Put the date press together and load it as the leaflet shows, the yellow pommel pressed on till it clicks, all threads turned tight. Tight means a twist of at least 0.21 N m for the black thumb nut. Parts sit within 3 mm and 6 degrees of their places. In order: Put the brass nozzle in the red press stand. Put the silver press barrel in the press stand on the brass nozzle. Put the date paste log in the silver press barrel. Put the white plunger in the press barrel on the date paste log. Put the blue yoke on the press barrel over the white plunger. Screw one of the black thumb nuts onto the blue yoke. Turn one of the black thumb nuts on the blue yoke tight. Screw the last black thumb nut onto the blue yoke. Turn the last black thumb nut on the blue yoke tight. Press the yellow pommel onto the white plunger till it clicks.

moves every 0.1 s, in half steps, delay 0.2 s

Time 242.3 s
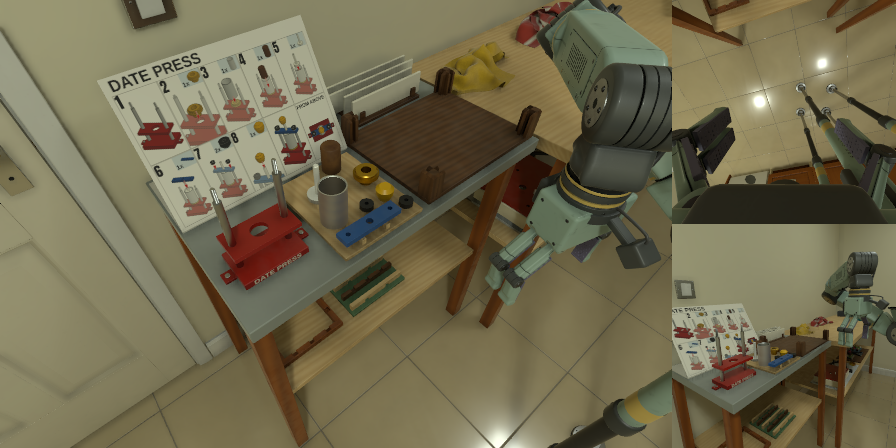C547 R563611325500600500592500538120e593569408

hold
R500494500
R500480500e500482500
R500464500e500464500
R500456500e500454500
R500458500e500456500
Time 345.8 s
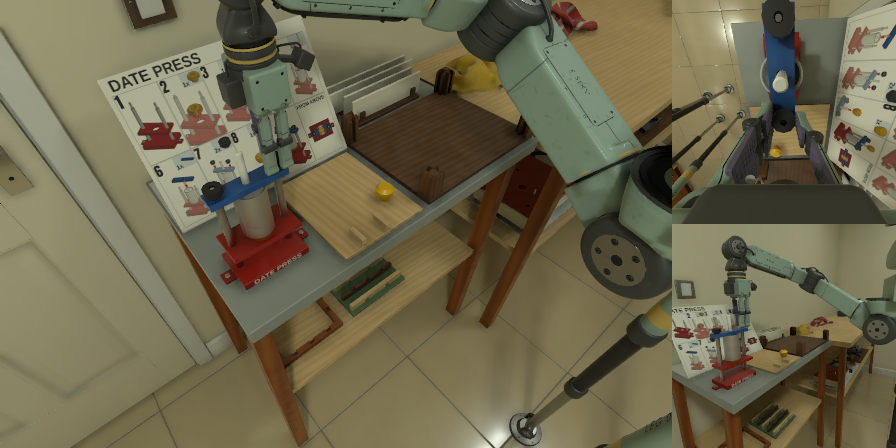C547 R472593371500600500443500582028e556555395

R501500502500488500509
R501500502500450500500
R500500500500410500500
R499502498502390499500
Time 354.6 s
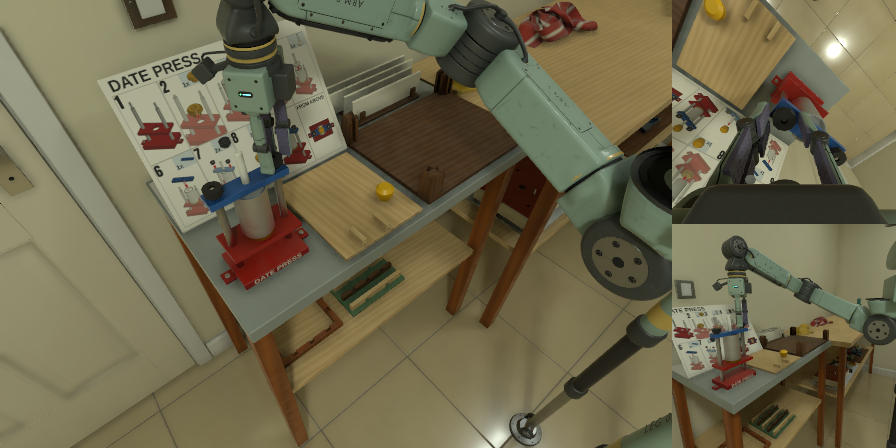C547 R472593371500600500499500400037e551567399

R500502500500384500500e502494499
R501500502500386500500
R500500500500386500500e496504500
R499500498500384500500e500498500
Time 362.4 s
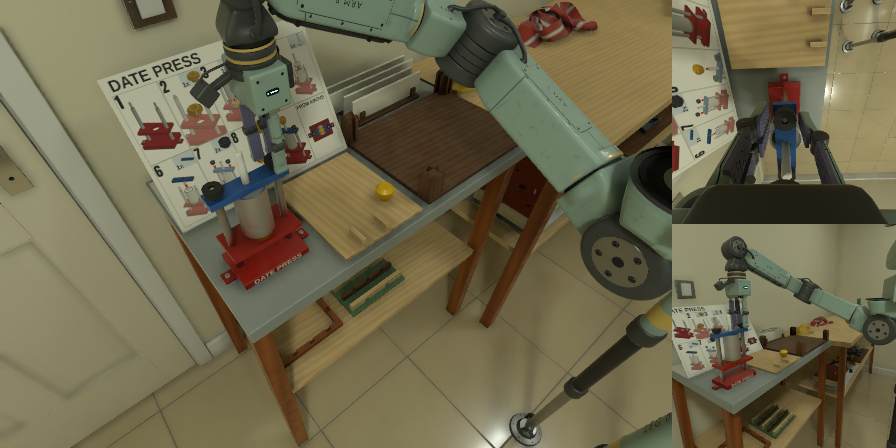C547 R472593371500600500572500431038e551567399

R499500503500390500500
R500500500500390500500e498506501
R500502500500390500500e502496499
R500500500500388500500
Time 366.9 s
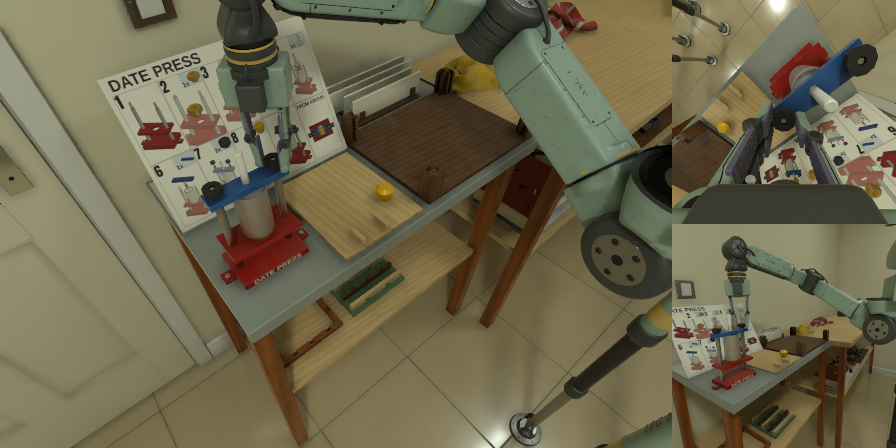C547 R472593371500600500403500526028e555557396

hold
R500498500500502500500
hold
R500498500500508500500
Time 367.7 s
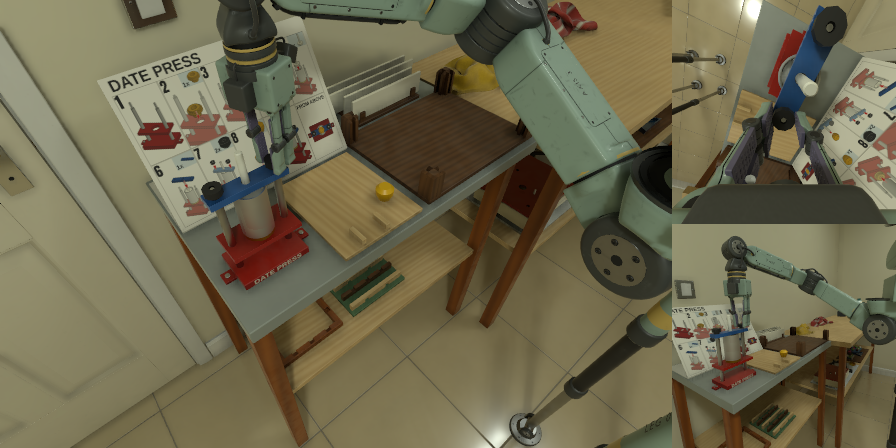C547 R472593371500600500420500560028e556555395

hold
hold
R498500501500524500500
R498500501500544500500
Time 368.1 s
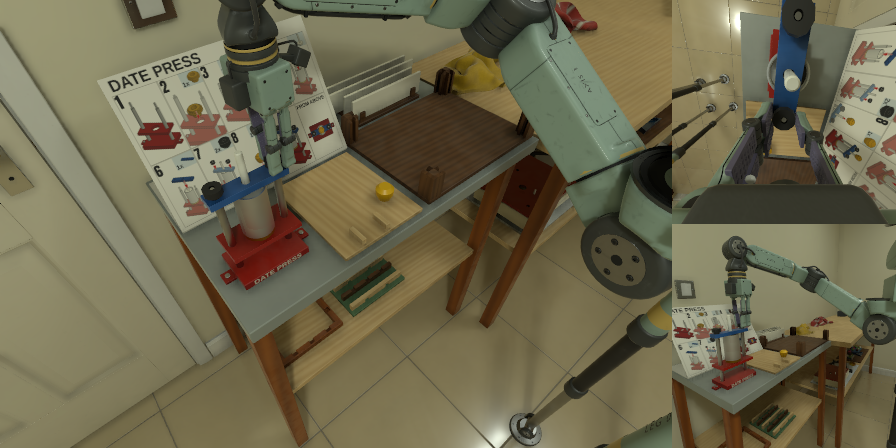C547 R473593371500600500430500572028e557554395

R498500501500536500500
hold
hold
hold
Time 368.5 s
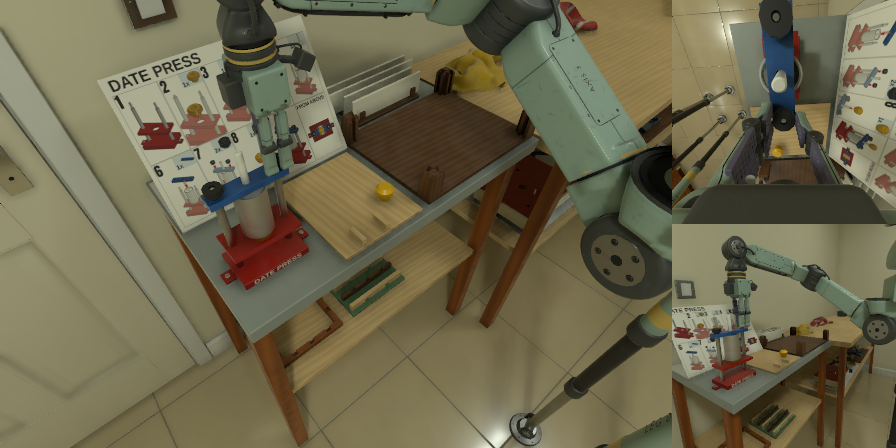C547 R472593371500600500446500584028e557552394

hold
R500500500500500500510
R500500500500490500509
R500500500500460500500
R500500500500428500500
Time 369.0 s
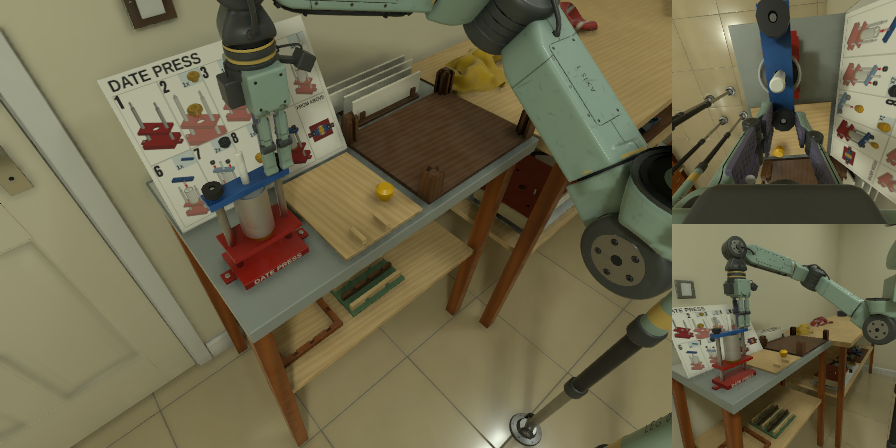C547 R472593371500600500444500583032e557553394

R500500500500410500500e490530515
R500500500500412500500
R500500500500446500500
R500500500500480500500
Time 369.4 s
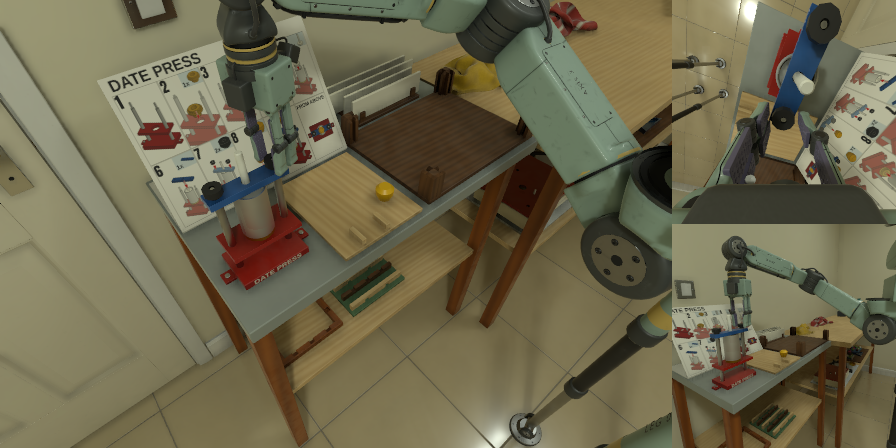C547 R472593371500600500408500539037e555558396

hold
R500500500
R500500500500500500463
R500500500500502500500
R500500500500508500500
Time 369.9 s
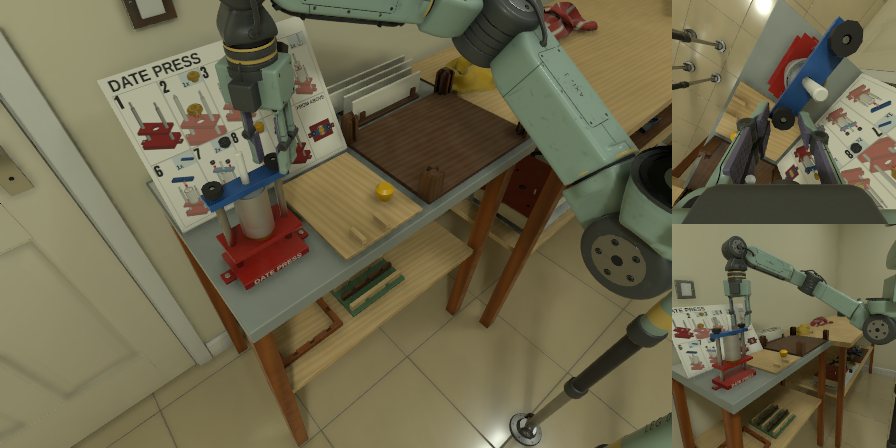C547 R472593371500600500405500530036e555558397

R500500500500524500500
R500500500500536500500
R500500500500528500500
hold
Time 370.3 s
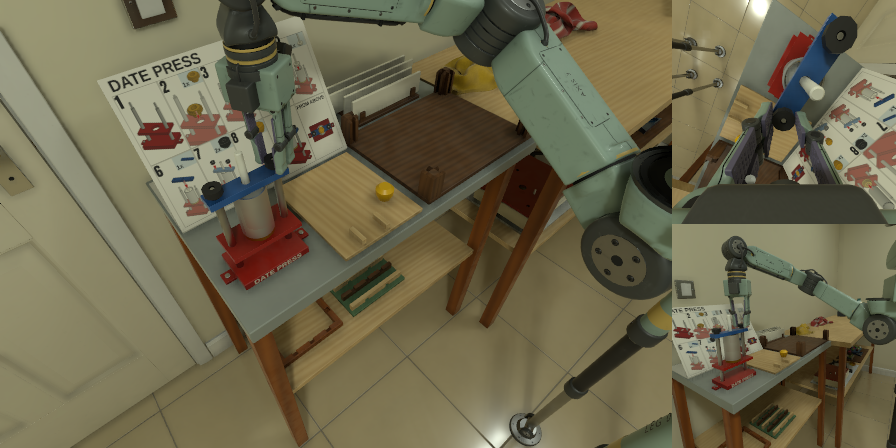C547 R472593371500600500410500544028e555557396

R500500500500504500500
hold
R500500500500506500500
R500500500500524500500
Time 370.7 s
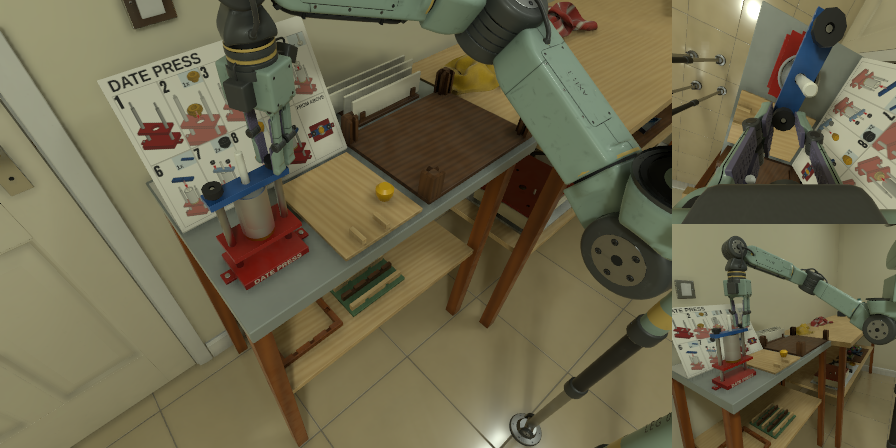C547 R472593371500600500412500548028e556557396

R500500500500540500500
R500500500500532500500
hold
hold
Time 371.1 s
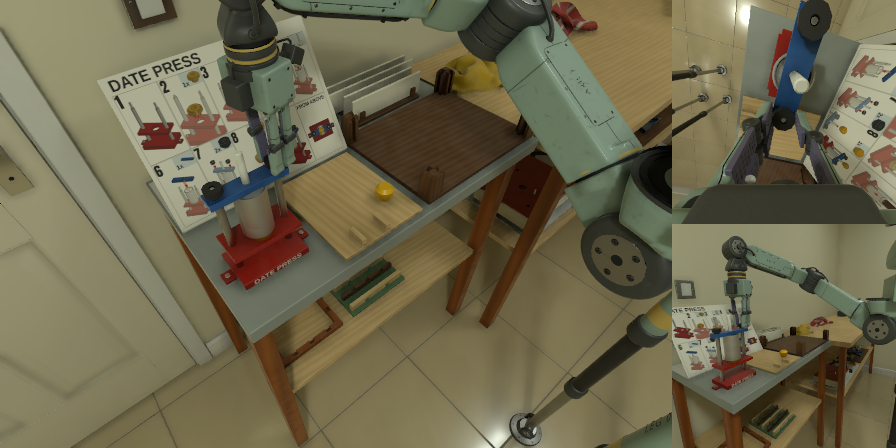C547 R472593371500600500423500564028e556555395

R500500500500522500500
R500500500500536500500
R497500499500528500500
hold
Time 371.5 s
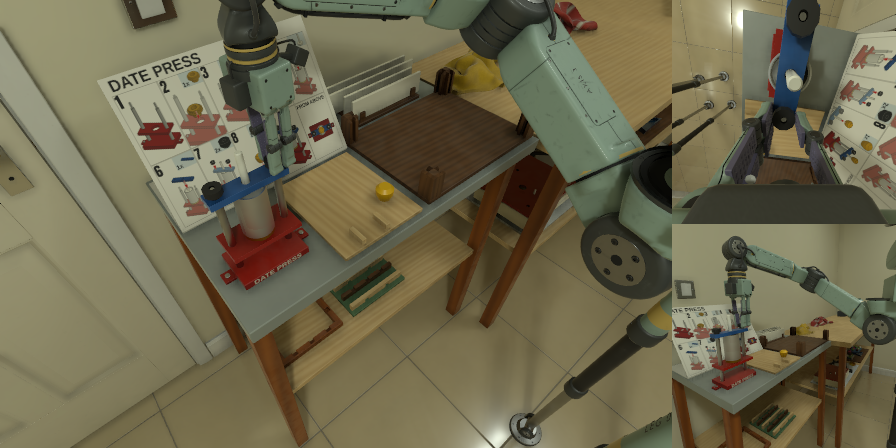C547 R473593371500600500432500573028e557554395

hold
R497500499499504503510
R497500499499504503509
hold
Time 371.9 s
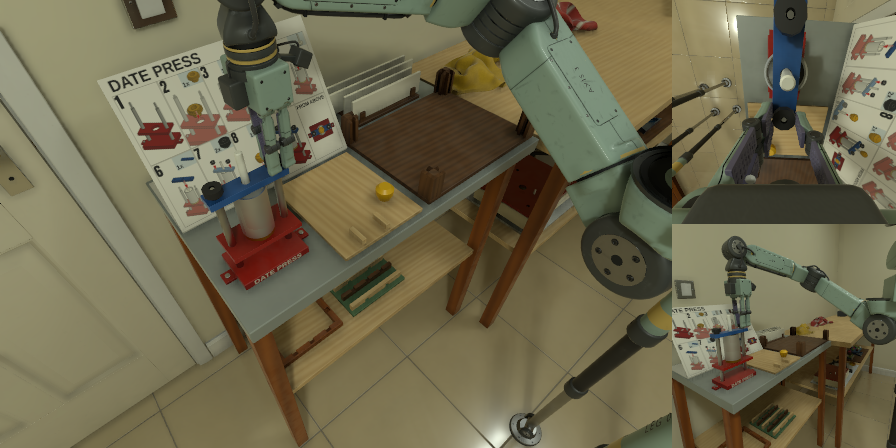C547 R472593371500600500435500576030e557553394

hold
R501496502
R504482503
R509468504
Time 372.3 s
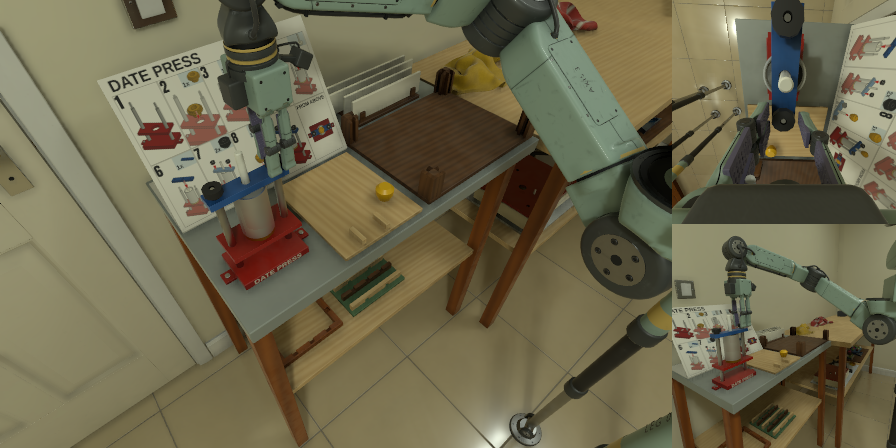C547 R472593371500600500436500577037e557553394

R534474518500498500500
R561496533502496499500e556502529
R574528540500496500500
R574552540499496498500
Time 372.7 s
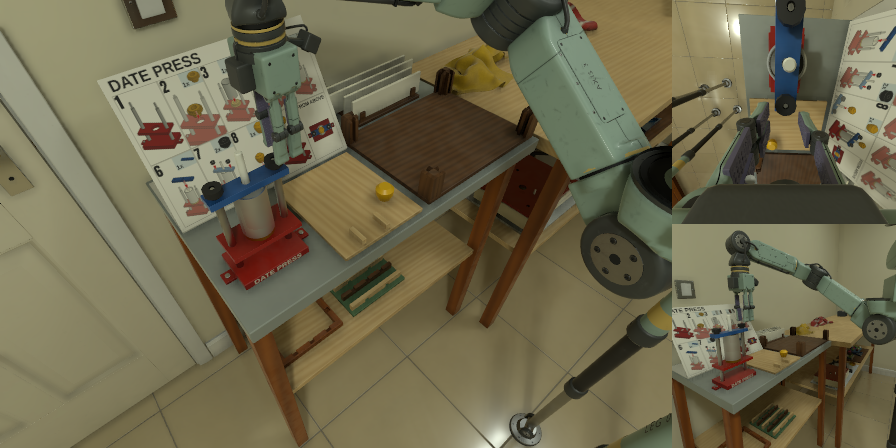C547 R479589375499600500435499576037e564552397

R575566539499496498500
R574568537499496498500
R573568538499496498500
R573568538499496498500
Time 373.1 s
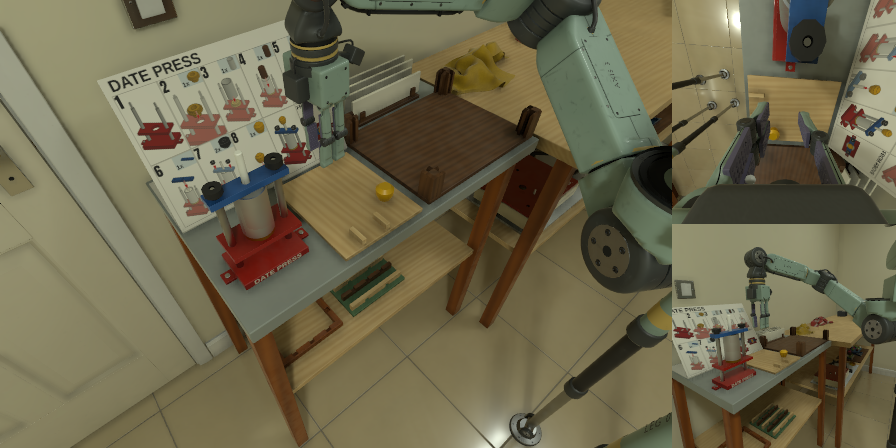C547 R495601383500600500433499574037e581557406

R573564538500496500500e577540525
R572564537500496500500
R566560535500496500500
R560554532499496498500
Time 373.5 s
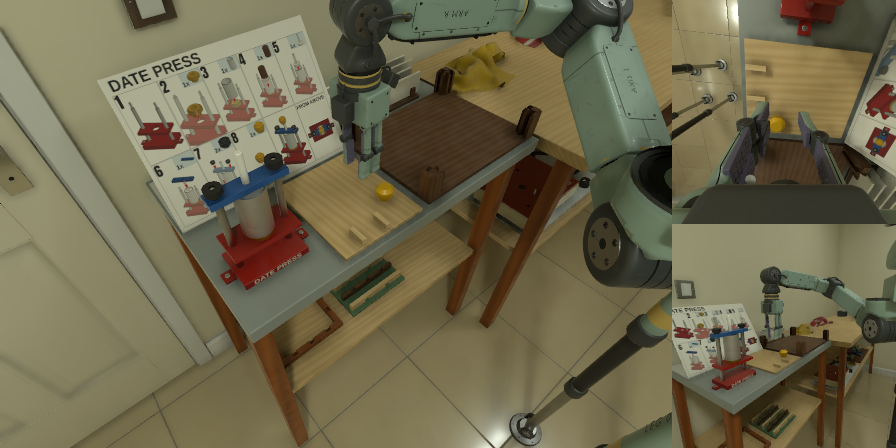C547 R510615391499600500431499572037e598565411

R544540524
R526526515
R512512505
hold
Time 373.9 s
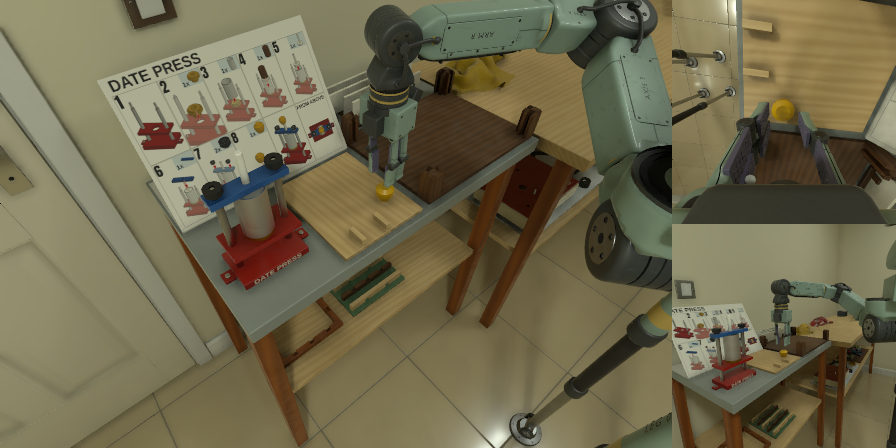C547 R520624397500600500430500571037e608571412

hold
hold
hold
R499514503500498500513
R499532503
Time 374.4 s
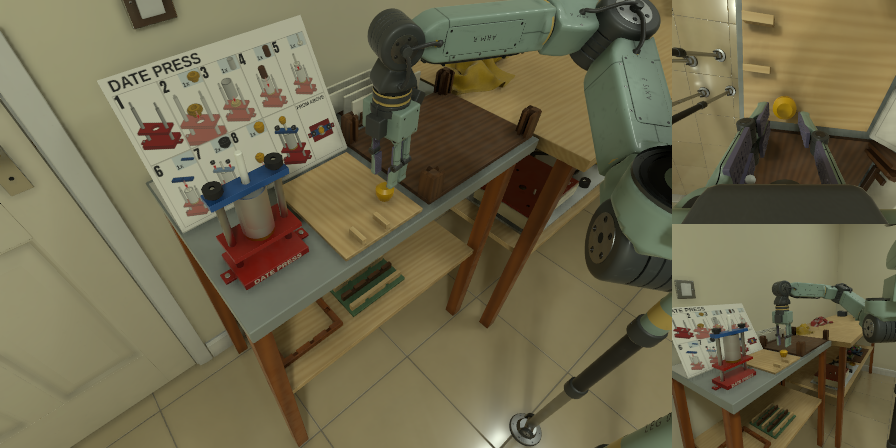C547 R520625397500600500430500571037e609571412

R500546500
R502550499
R500540500
R500526500e498518505
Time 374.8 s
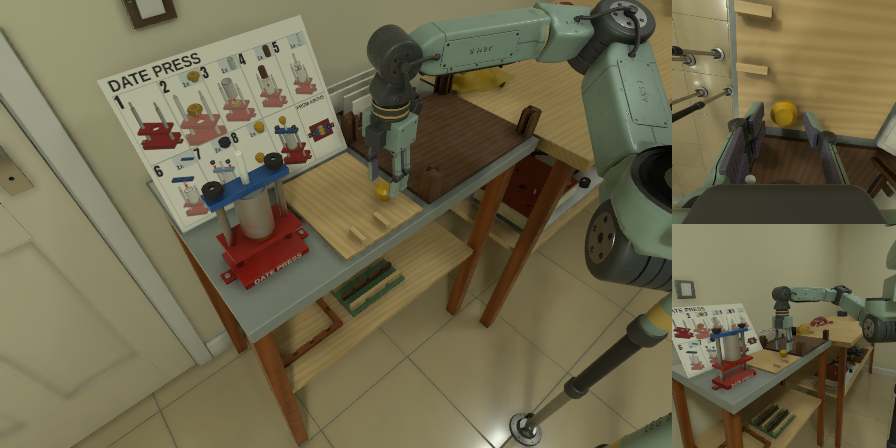C547 R520633397500600500429500570050e609574413

hold
R500504500
hold
hold
